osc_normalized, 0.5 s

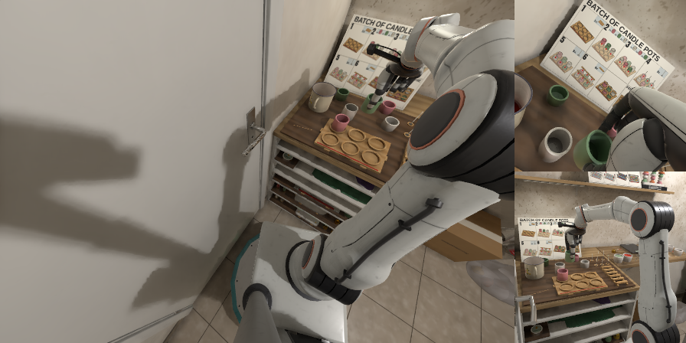R 697 -164 135, 2 0 -100, 92 -38 2, 33, tips 22 30 177, 21 103 178, 9 64 89, -14 60 80, -31 60 72. Camera 8 170 578, 50 11 -86, 21 -98 0

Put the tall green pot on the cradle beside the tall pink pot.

[-0.574, 0.152, -0.246, 0.000, 0.000, 0.000, 0.75, 0.003, 0.022, -0.007, 0.004, -0.019, -0.007, 0.000, 0.000, 0.000, -0.001, 0.006, -0.001, 0.000, 0.000, 0.000]
